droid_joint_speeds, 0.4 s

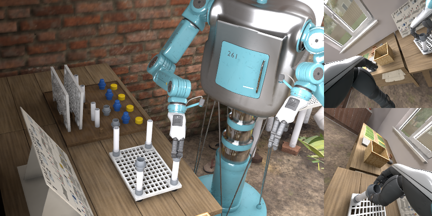R joints 44 14 -50 92 26 -72 22, 518 -19 177, -2 2 -100, 87 50 -1, 26, tips 15 23 125, 21 65 126, 4 64 125. L joints 20 43 -6 144 38 -107 38, 387 272 310, 0 0 -100, -100 0 0, 96, tips 15 12 123, 21 -106 124, 4 -106 125. Torso joints 357. Base. Camera 1481 524 1037, -71 -46 -53, -58 81 7

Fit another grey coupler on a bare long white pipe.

[0.03, 0.07, 0.07, 0.23, 0.03, -0.21, 0.08, 0.51, 0.000, -0.016, 0.000, 0.000, 0.029, 0.001, 0.000, 0.029, 0.001, 0.00, 0.00, 0.00, 0.00, 0.00, 0.00, 0.00, 0.00, 0.000, 0.000, 0.000, 0.000, 0.000, 0.000, 0.000, 0.000, 0.000, 0.000, 0.000, 0.000, 0.000]
